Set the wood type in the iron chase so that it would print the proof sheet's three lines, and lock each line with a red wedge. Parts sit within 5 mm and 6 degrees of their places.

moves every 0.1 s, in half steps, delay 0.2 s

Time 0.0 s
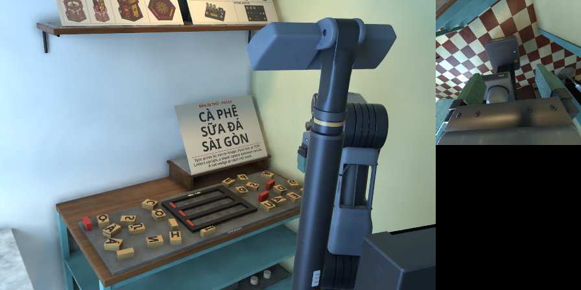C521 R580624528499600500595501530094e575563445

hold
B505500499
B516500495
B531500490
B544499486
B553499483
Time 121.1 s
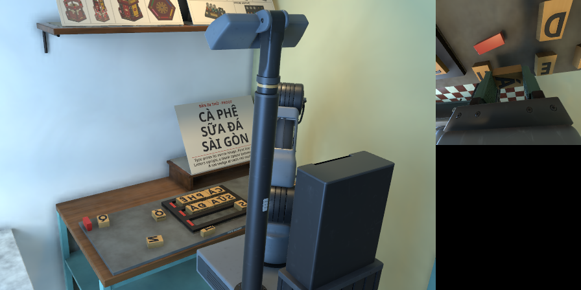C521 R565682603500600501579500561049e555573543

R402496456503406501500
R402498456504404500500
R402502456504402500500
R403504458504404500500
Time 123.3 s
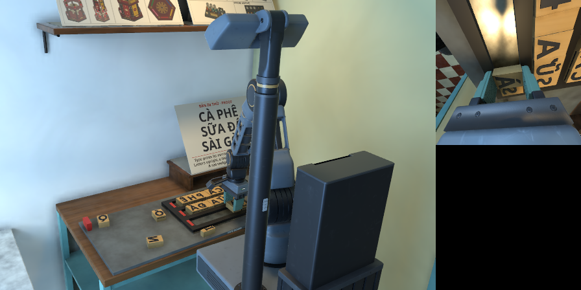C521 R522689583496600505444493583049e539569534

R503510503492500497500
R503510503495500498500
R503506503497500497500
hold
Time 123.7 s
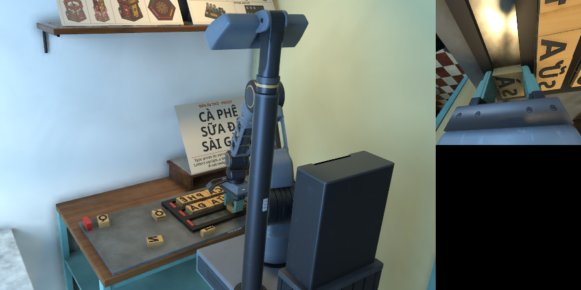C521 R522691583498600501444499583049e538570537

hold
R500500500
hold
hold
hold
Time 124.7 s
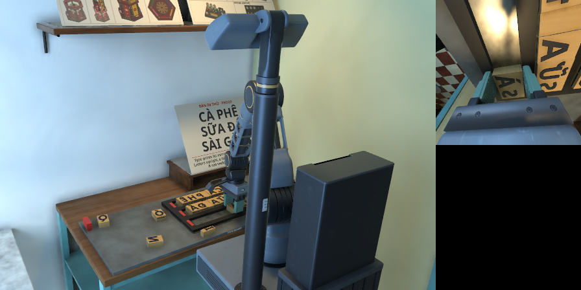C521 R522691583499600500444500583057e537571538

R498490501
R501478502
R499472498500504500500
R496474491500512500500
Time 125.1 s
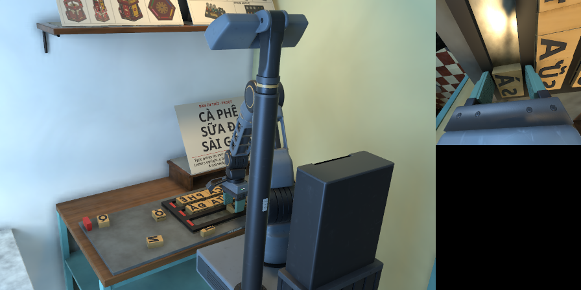C521 R522689583500600500444500583060e538570536

R486484471497530499500
R474490452497552497500
R465494435496570495500
R460496423495582493500
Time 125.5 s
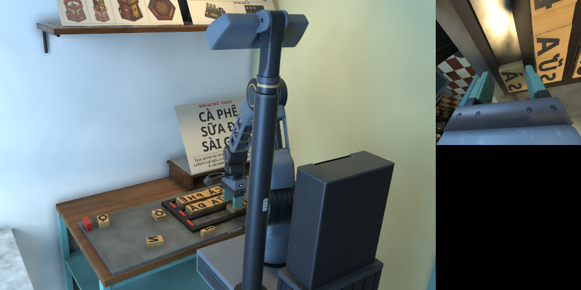C521 R519685578500600499464501593060e538568530

R458498420497586493500
R457500421497586493500
R456502419497588493500
R459504422499588492500
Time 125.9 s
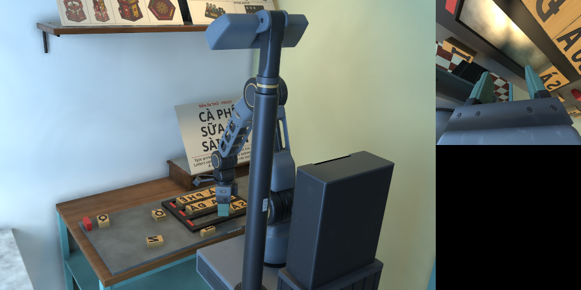C521 R512684563504600495518504598060e536566524

R462506429499580492500
R467506440500566494500
R477506460498544496500
R490504480499522498500
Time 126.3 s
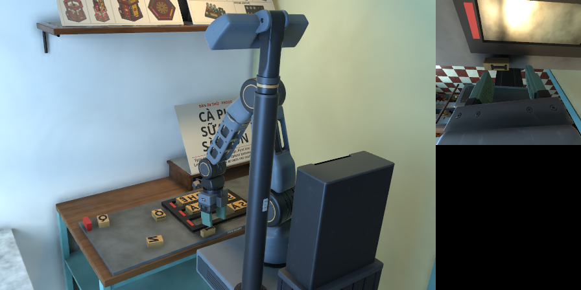C521 R503685547507599492572501570060e534565518

R497502493
hold
hold
hold
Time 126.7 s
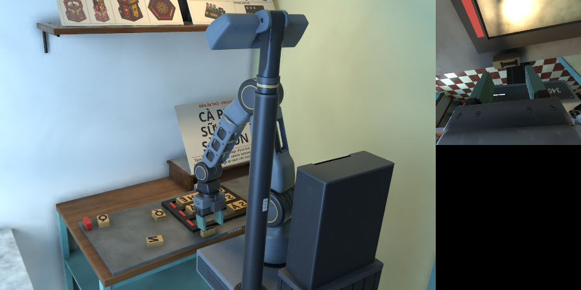C521 R501686542507599491582500558060e533565517

hold
R496512502503500503500
R494522500507498506500
R496526500506498504500
R500526500
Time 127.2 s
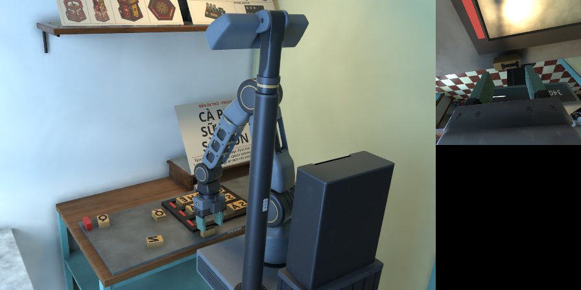C521 R500688542505600493581500558060e531565518

R500520500
R500512500500500500480
hold
hold
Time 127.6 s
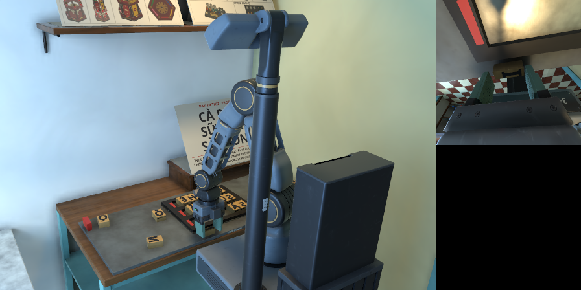C521 R500692542504600494581500559060e528567521

hold
hold
hold
hold
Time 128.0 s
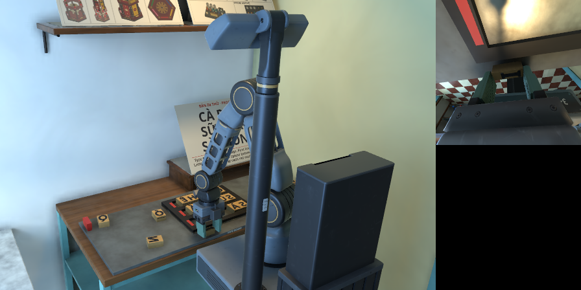C521 R500693542504600495581500559050e527567521

hold
R500498500
R500486500
R500470500
R503456501500502500500
R504452505500506500500
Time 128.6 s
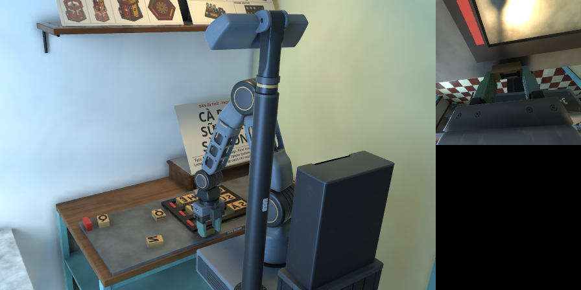C521 R500691542504600494581500559049e530566519

R508466519503524501500
R512482534503544503500
R519490553503568503500
R525494566505584502500
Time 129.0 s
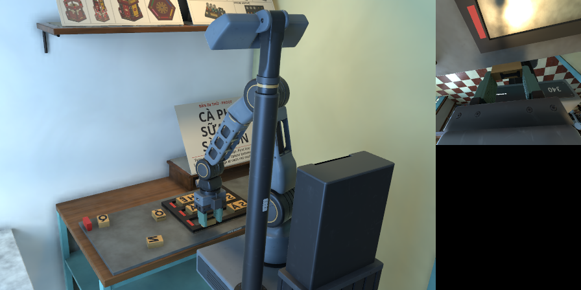C521 R501682545503600495588500548049e537564514

R527498571506592504500
R528500573504594505500
R530502574502596506500
R528504573500594506500
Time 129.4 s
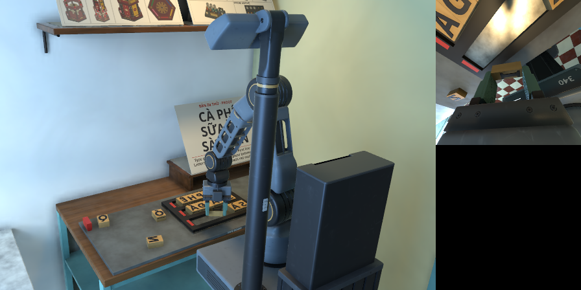C521 R506681557498600497600502495049e538564517

R524506564500582506500
R520512554500568506500
R514518533500544504500
R507522517499522503500
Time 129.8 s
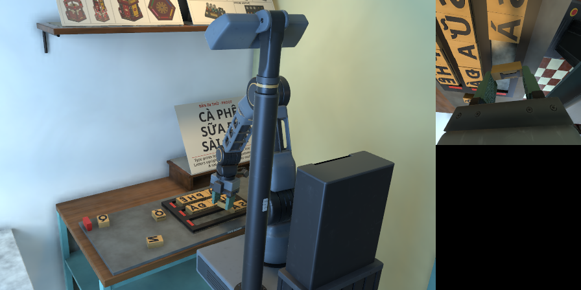C521 R512682573492600500574506433049e538566525

R502520506500508500500
R501516502
R500510500
hold
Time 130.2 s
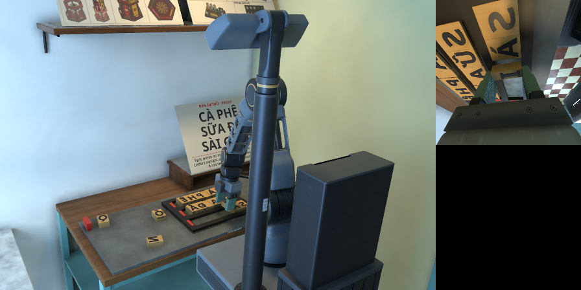C521 R514686578491600502557507418049e537568531

hold
hold
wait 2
R500502500501502502500
R502506499
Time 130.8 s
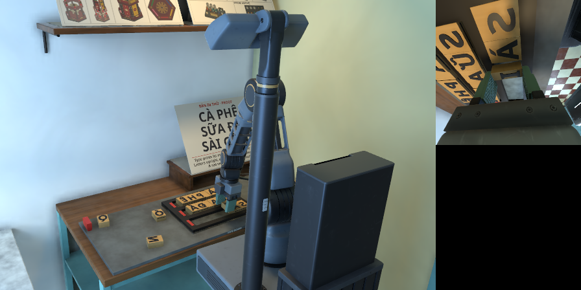C521 R514687578491600502557507418049e537568532

R504506498
R502506499497500499500
R501508502494500496500
R502510504493500494500
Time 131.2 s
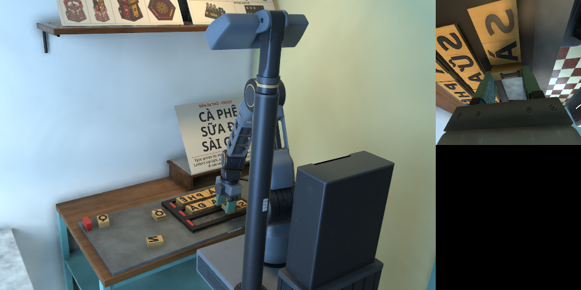C521 R514688577490599502556508418049e537568532

R503510503494500496500
R503510503495500498500
R503508503497500497500
R502502504
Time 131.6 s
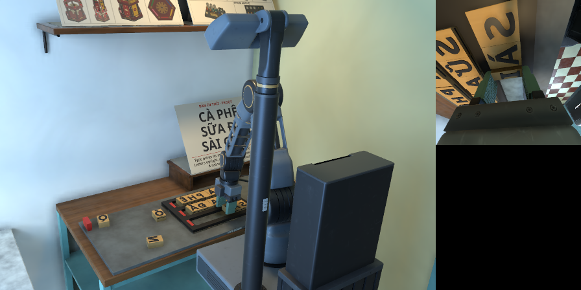C521 R514690578493600498556502417049e536570535

hold
hold
R500500500500500500511
hold
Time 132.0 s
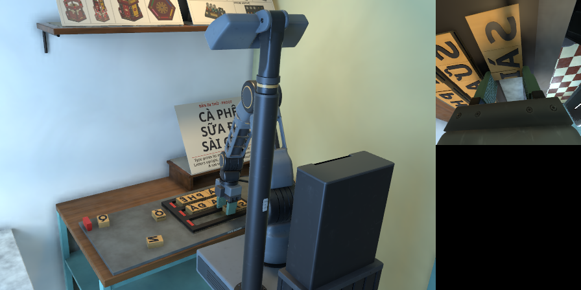C521 R515691578494600496556500417049e535571537

hold
hold
hold
hold
hold
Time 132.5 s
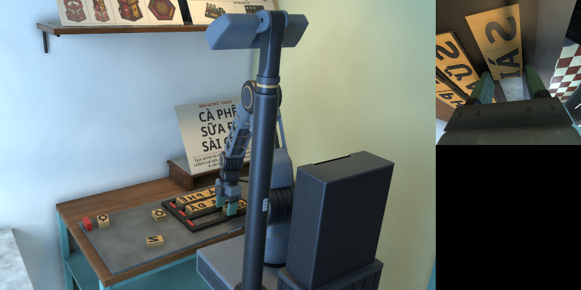C521 R515691578494600496556500417060e535571537

R500492500
R500480500
R505474502
R510474504
R531480518500498500500
R561488533500496500500
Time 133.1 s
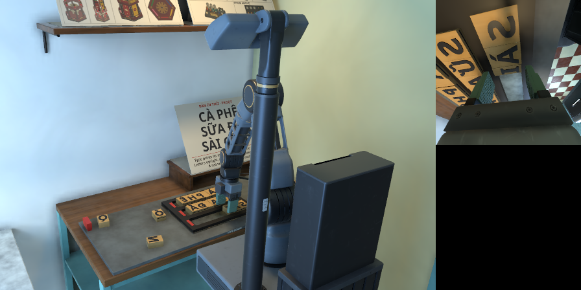C521 R515687579494600496557500418060e537569533

R589494548501494497500
R604494554501492497500
R615494559501492497500
R616496561503492497500
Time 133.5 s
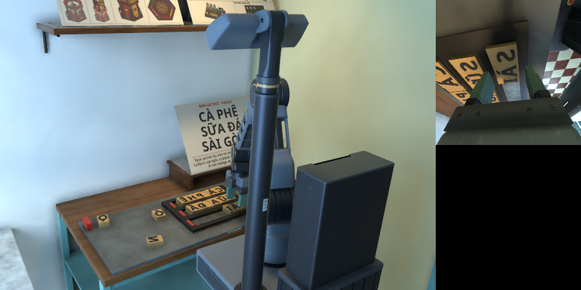C521 R527684585495600497559500419060e542569535

R616498563503492497500
R616500563502492495500
R618502562502492495500
R616504561503492497500
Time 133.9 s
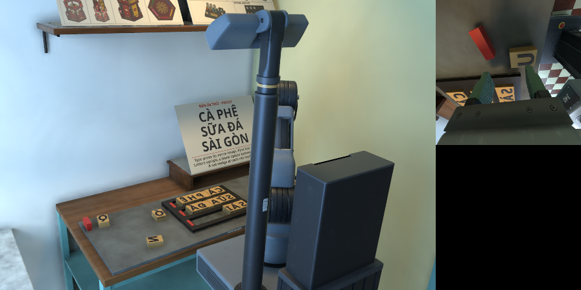C521 R555683600496600498564501423060e553573544

R618506562503492497500
R619506564503492497500
R608508557501492497500
R591510547500492496500
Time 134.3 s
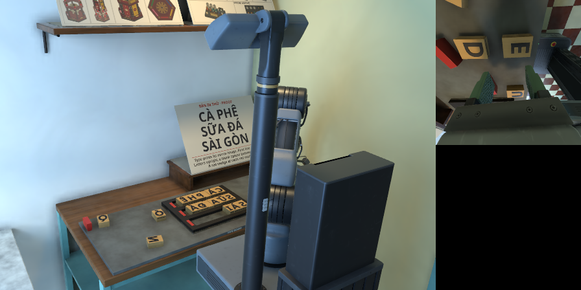C521 R580684614498600499569501427060e564581552

R561508533
R532506519
R511504506
hold
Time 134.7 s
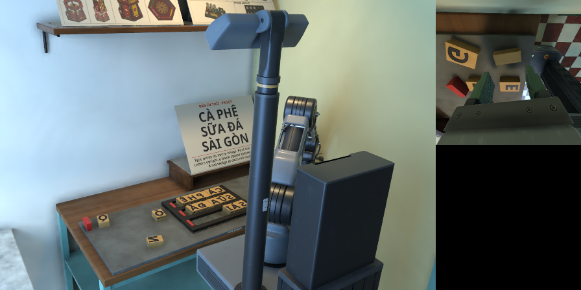C521 R597686623500600499572500430060e571589558

hold
hold
hold
R499512503500502500500
R500522504500506500500
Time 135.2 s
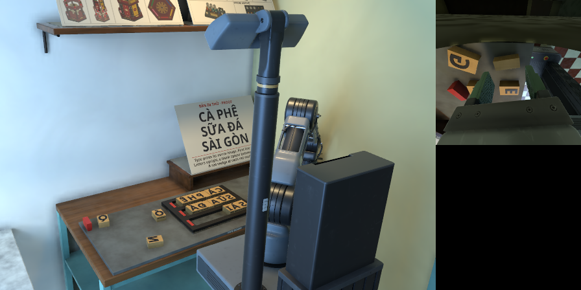C521 R598686623500600500572500430060e571589558

R502528504
R501524502
R500520500
R500512500502500499480
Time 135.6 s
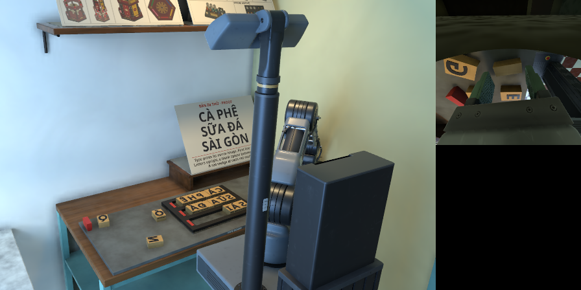C521 R598691624500600500570500428060e572592560

hold
R500500500500500500500
hold
hold
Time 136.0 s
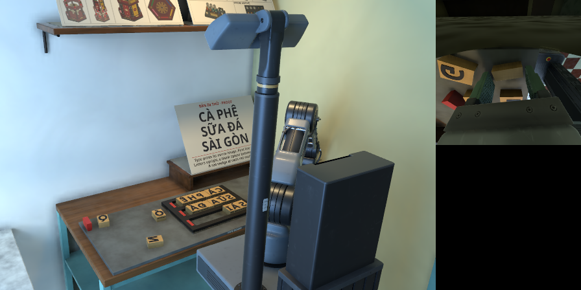C521 R598693624500600500570500428051e572592561

hold
R500498500
R500484500
R500468500
R497456499
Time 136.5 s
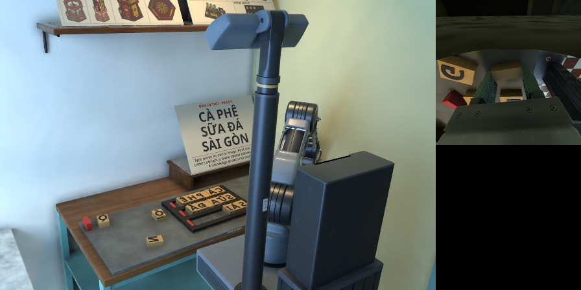C521 R598692624500600500570500428049e572592560

R491452495
R472462485500502500500
R450480473501502502500
R423490460501504502500
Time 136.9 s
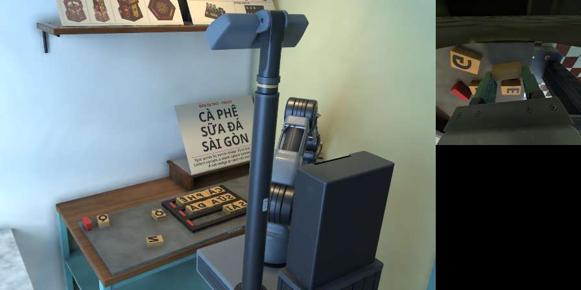C521 R597683623500600500570500428049e569586556

R403492447501506502500
R393492440503506501500
R389494440503506503500
R389496440502506504500
